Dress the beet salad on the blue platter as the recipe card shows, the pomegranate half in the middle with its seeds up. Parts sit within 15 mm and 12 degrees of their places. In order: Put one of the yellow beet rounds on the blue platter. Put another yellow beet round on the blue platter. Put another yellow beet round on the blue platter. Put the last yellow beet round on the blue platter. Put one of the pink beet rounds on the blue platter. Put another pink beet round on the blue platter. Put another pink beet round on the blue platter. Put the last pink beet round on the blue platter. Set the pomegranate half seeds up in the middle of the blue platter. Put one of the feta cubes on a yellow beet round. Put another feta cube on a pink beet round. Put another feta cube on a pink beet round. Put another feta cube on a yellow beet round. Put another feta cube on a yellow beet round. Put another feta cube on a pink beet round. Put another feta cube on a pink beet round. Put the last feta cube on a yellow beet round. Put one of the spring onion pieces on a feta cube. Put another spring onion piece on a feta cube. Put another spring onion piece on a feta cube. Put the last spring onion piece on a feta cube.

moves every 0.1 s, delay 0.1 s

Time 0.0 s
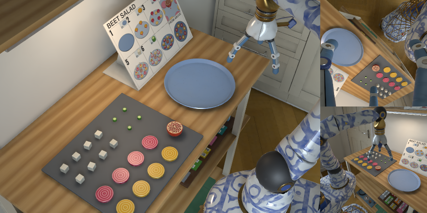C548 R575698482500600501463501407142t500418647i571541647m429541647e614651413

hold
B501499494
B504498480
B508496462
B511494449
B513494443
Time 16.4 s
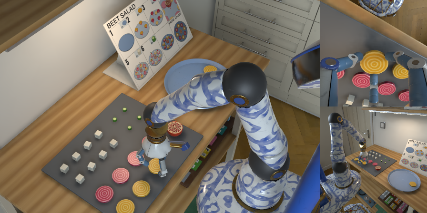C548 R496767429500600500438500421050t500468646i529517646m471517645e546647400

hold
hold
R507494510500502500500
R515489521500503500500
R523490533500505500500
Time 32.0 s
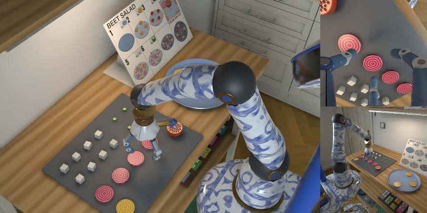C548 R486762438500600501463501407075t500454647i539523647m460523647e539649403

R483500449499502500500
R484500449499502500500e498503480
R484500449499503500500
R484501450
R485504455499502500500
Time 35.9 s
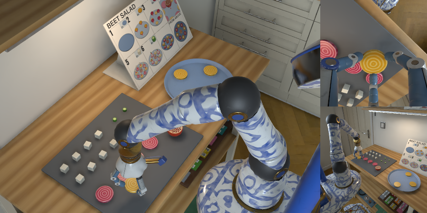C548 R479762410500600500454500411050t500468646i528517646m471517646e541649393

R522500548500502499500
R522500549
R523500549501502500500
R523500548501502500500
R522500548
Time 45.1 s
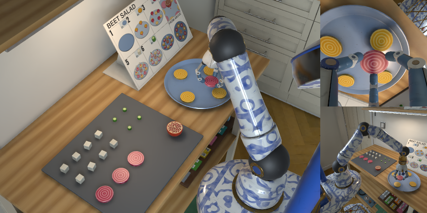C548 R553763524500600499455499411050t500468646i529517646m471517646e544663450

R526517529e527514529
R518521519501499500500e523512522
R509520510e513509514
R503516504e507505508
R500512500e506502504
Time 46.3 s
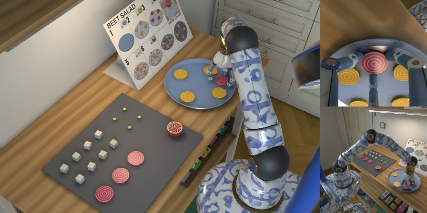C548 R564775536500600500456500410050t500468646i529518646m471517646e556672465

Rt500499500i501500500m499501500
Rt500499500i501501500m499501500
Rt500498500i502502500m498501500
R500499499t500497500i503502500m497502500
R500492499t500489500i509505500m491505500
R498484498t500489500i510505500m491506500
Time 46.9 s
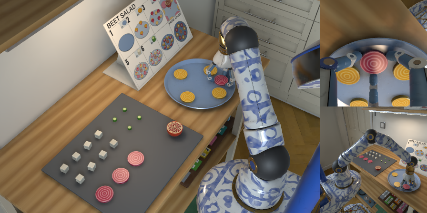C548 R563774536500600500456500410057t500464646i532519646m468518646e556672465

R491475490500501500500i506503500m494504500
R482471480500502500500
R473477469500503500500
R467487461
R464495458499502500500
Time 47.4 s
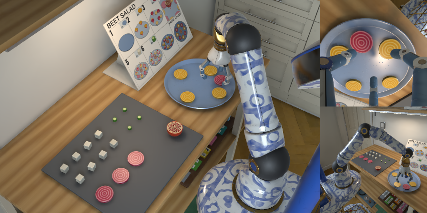C548 R554763526500600501453501412075t500454646i539523646m461523646e555663455

R463498457499503500500
R464500458499503499500e488487472
R463500457499502499500e489489472
R463500457499502500500e492490474
R464500457499502500500
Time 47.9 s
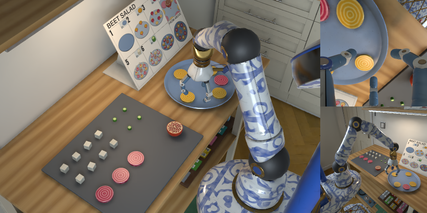C548 R534762503501600501449501414075t500454646i539523646m461523646e549654438

R464500457499502500500
R463500458499503500500
R463500458499503500500
R464500458499502500500
R464499459499502501500
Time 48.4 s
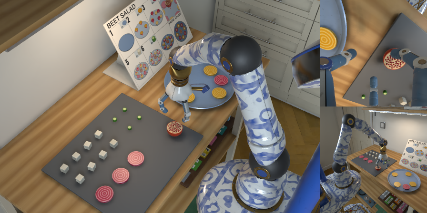C548 R514762480501600501445501417075t500454646i539523646m461523646e547649425

R464500458499502501500
R464500458499503500500
R463500458
R464500459500502500500e488503483
R465501459500502501500e486504483
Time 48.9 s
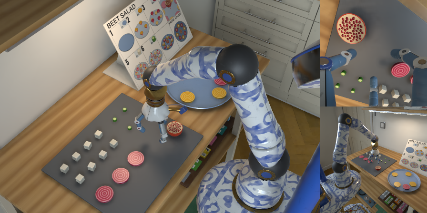C548 R494762457501600500441501419075t500454646i539523646m461523646e543649417

R467503462500502501500
R472506469499502500500
R480509478499502500500
R488510486
R495507493
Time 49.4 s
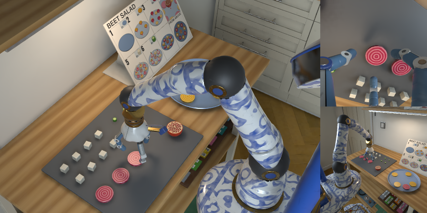C548 R479765441501600500438501421075t500454646i539523646m461523646e535652410

hold
hold
hold
R500511501t500505501i496497501m504497501
R499522502t500511501i491494501m509495501
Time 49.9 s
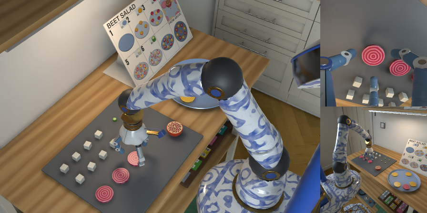C548 R478767440500600500438500421075t500454646i539523646m461523646e534652410

R499523501t500512500i490494500m510494500
R500516500t500513500i489494500m511494500
R501508500t500503499i497499499m503498499
Rt500504498i494497498m506496498
Rt500507498i490494497m510494497
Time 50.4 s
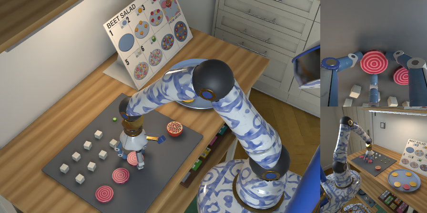C548 R478774440500600500438500421053t500467647i530518646m469518646e529655411

Rt500507498
Ri491494498
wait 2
R501503500
R501498500
R501490501
R502479506
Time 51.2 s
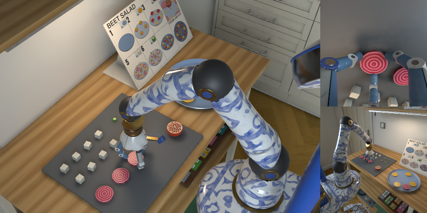C548 R478774440500600500438500421050t500467646i529517646m471517646e529655411

R504475509
R504483507
hold
hold
R500500500
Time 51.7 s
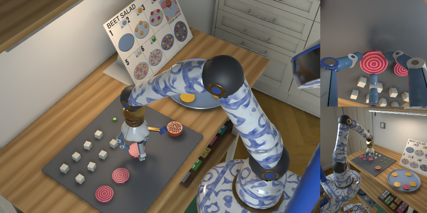C548 R479766443500600500438500421050t500467646i529516646m471517646e535652411

R501499502
R505494511500501500500
R511490521
R517491534500502500500
R521495543500502500500
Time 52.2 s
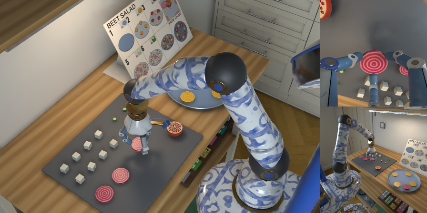C548 R483763449500600500437500422050t500467646i529516646m471517646e536651413

R523498547500503500500
R524499547e500503516
R524500547500502500500e499505517
R524500547501503500500e499506519
R524500548501503500500
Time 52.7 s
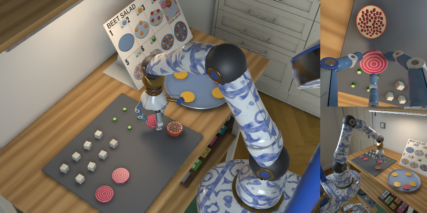C548 R495762474500600499434499425050t500467646i529516646m471517646e538652422

R523500547501502500500
R524500547500502500500
R524500547500503500500
R523500547501503500500
R523500547501503500500
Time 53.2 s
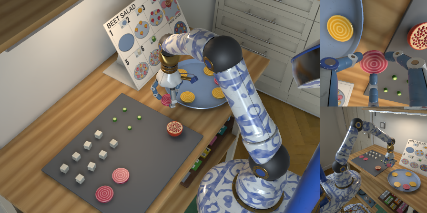C548 R509762500500600499430499428050t500467646i529516646m471517646e538657435

R524500547
R524500547501502500500e501517528
R524500547501503500500e502520528
R523500547501503500500e505522530
R524500548501502500500e508525532
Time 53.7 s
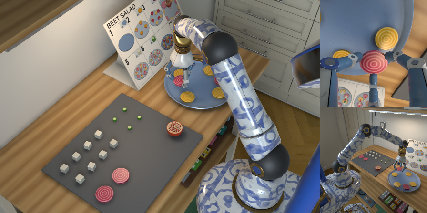C548 R522762526500600499427500432050t500467646i529516646m471517646e539667451

R524501548501502501500e510528533
R523505546501503501500
R522510544501503500500
R517517535501502500500
R511522523501502500500
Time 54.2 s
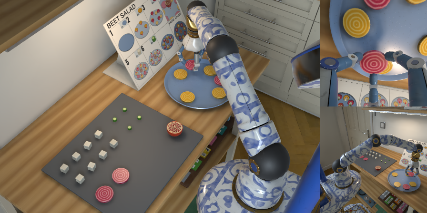C548 R535765550500600499424500435050t500467646i529516646m471517646e545684470

R505520511
R501517504
R500512501
R500508501
R500504500
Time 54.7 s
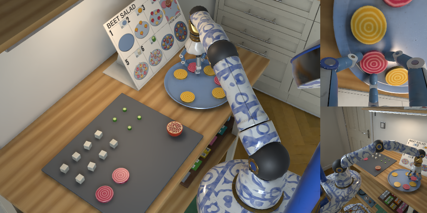C548 R537775555500600500423500436050t500467646i529516646m471517646e547693476

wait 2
Rt500503499i496497499m505498499
R500500500t500501500i499500500m501500500
Rt500499500i501501500m499501500
Rt500499500i501501500m498501500
Rt500498500i502501500m498501500
R500499500t500497500i502501500m498501500
R500493499t500491500i509505500m492505500
R499484497t500491500i509505500m491505500
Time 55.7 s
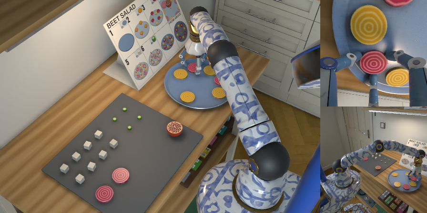C548 R537775555500600500423500436056t500464646i531518646m469518646e547694476

R494475489500501500500t500493500i507504500m493504500
R488471478500502500500
R481477464500503500500
R477486455499503500500t500499500e483463465
R475494452499503500500m500500501
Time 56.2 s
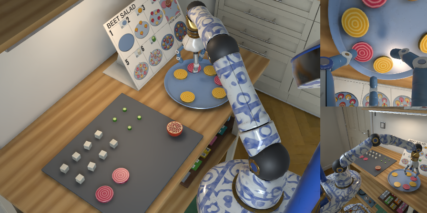C548 R532764546500600501421500438074t500455646i539522646m461523646e544680467

R475498451499503500500
R475499451499503499500
R474499451499503499500
R474500451
R475500451499502500500
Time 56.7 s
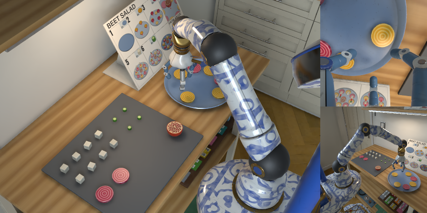C548 R518762519500600501418500443075t500455646i539522646m460523647e538665448

R475500451499503500500e494486468
R474500451499503500500
R474500451499503500500
R475499452499503499500
R475499452499503499500
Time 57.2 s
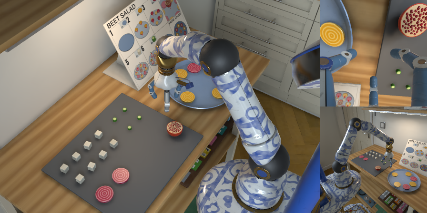C548 R504762493499600501415500447075t500455646i539522646m460523647e536656431

R474500451500502500500
R475500451500502500500
R475500451499503500500
R475500453499503500500e496497478
R475500453499503500500
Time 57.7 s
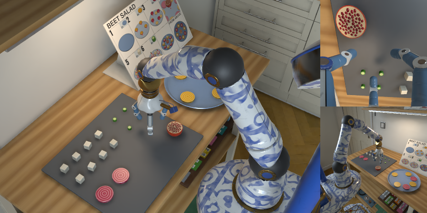C548 R489762466500600501412500452075t500455646i539522646m460523647e536653418

R475499452499502500500
R475500452500502500500
R475500452500503500500
R475501453499503500500
R477504457499502500500
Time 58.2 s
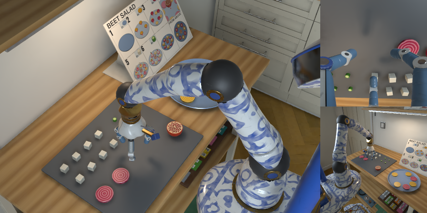C548 R475762440500600501410501456075t500455646i539522646m460523647e533652407

R481506464500502501500
R487509474
R492510485499501500500e491507491
R496507494499501500500
hold
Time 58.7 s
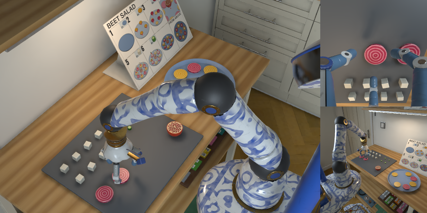C548 R466766423500600500409500460075t500455646i539522646m460523647e528656400

hold
hold
R500511500t500502501i498499501m503499500
R500522501t500508501i493496501m507496500
R500522501t500512500i490494500m511494500
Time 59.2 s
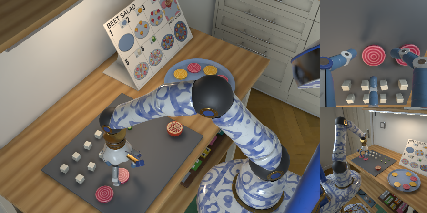C548 R466768423500600500408500460074t500455646i539522646m461522647e527657399

R500516500t500512500i489494500m511494500
R501508500t500505500i495498500m504497500
Rt500504499i494497499m506497499
Rt500506498i490494497m510494497
Rt500507498i489494497m511494497
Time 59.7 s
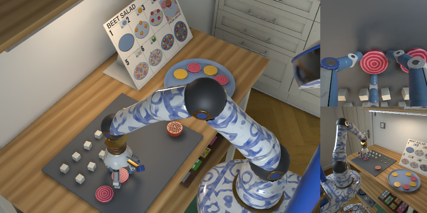C548 R466774423499600500408499460052t500467646i530517646m470517646e524659400

R501505500t500508498i489494497m511494497
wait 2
R501504500
R501498500
R501490501
R504480504
R507475507
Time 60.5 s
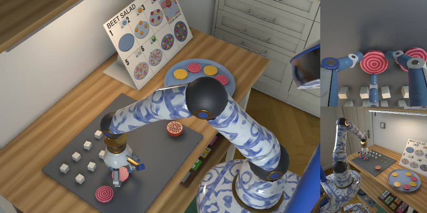C548 R466772423500600500408500460050t500468646i529517646m471517646e525658400

R505483506
hold
hold
hold
R508494509500502500500i491494497
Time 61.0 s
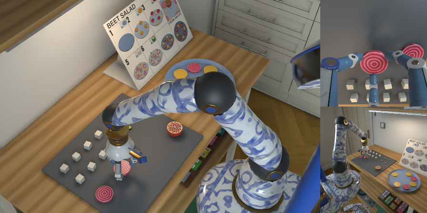C548 R468766425500600500408500460050t500468646i529517646m471517646e529655401

R517489519500505500500
R526490528500508500500
R532495534500509500500
R535498539500510500500
R536499540500510499500
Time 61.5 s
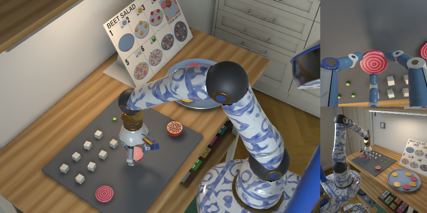C548 R480763438499600500404499471050t500468646i529516646m471517646e536651405

R535500539500509499500
R535500538500509499500e508497510
R535500538501510499500e506498509
R535500538501510500500e506499511
R535500539500510500500
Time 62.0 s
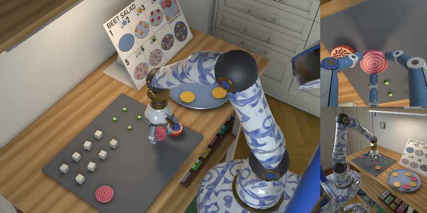C548 R500762459500600500401500489050t500468646i529516646m471517646e542649412

R535499539500510499500
R535499539500510499500
R535500539501510500500
R534500539501509500500
R535500539501509499500
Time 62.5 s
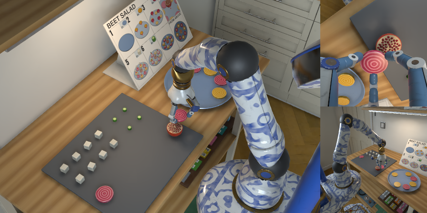C548 R519762480499600500400499508050t500468646i529516646m471517646e544649420

R535501539500510499500
R534501539501510500500
R534505538501510500500e495511525
R533510536501509500500
R525517528501508500500
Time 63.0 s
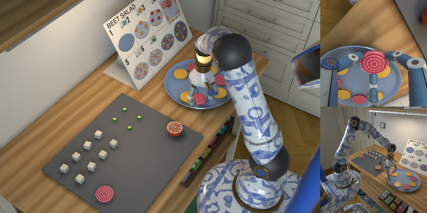C548 R538764501500600499403500526050t500468646i529516646m471517646e543654433

R517521518501506499500
R508519509501504499500
R502515503500503500500
R501512501
R500508500
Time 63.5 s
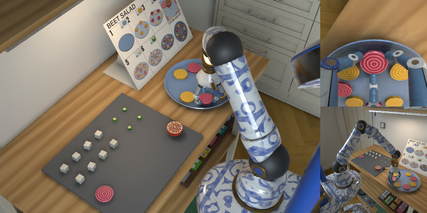C548 R545774508500600499406500535050t500468646i529516646m471517646e541661444

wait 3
Rt500504499i495497499m505497499
Rt500501500i499500500m501500500
R500500499500500500500t500499500i501501500m499501500
Rt500498500i501501500m498501500
Rt500498500i502501500m498501500
R499499500t500497500i502501500m498501500
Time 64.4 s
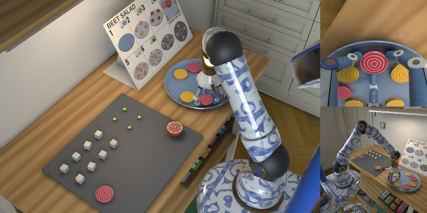C548 R545775508500600500406500535054t500466647i531517646m469518646e541661445

R499493500t500490500i508505500m492505500
R498484498t500489500i508505500m491505500
R492475491500498500500t500492500m494504500
R484472481
R475478470500498500500
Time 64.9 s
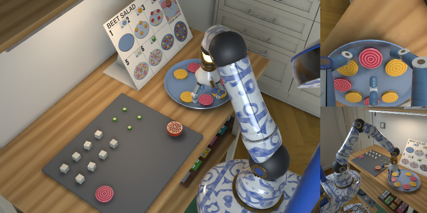C548 R542767506500600500406500533073t500455647i539522646m461522646e542658441

R469487463500497500500e500487468
R465494460499497500500m499500501
R464498459499497500500
R465500459499497500500
R465500459499497500500
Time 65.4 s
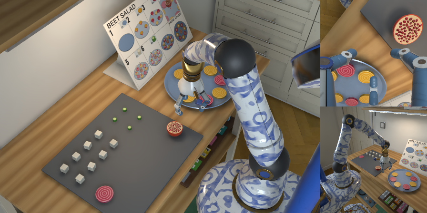C548 R524762485500600501404500529075t500455647i539522646m460523647e543650424

R464500458499497500500
R465500459500497500500
R465500459500497500500
R465500459499497500500e494500482
R465500459499497500500
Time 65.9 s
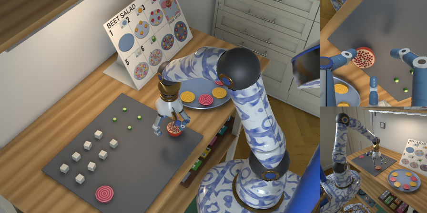C548 R505762463500600501403500523075t500455647i539522646m460523647e543648413

R465500460499497501500
R464500459499497501500
R465500459500497500500
R464499460500497500500
R464499459499497501500
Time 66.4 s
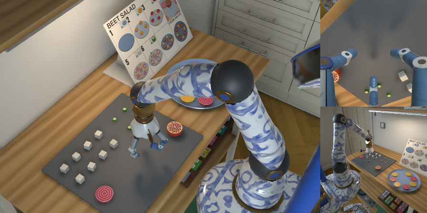C548 R485762441501600501402501518075t500455647i539522646m460523647e539650404

R465500460499497501500e486509482
R465500459500497500500
R464500459500497500500
R465501461499497501500
R468504464499497501500
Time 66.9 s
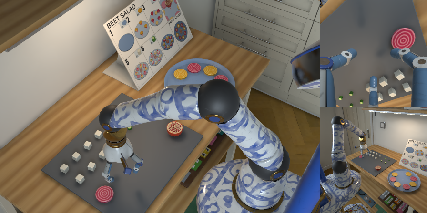C548 R465762419501600501401501513075t500455647i539522646m460523647e530655395

R473507468
R481509478500499501500
R489510487500499501500
R495507495
hold
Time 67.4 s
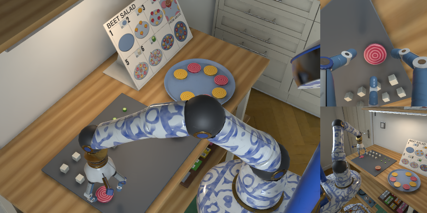C548 R454766406501600500400501510075t500455647i539522646m460523647e522662389

hold
hold
R500511500t500503500i498499500m503499500
R500522499t500509500i493496500m508496500
R500522499t500512500i490494501m511494500
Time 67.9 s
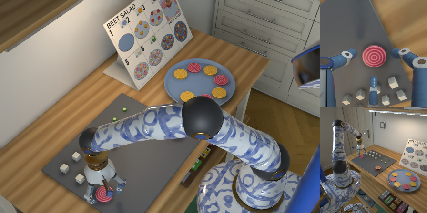C548 R454770406500600500400500510073t500456647i539522646m461522647e521663389

R500516500t500512500i490494501m511494500
R501508500t500505500i490495500m510494500
Rt500506500i495498500m505497500
Rt500503499i496499499m503498499
Rt500506498i493496498m507495498
Rt500508497i489494496m511493496
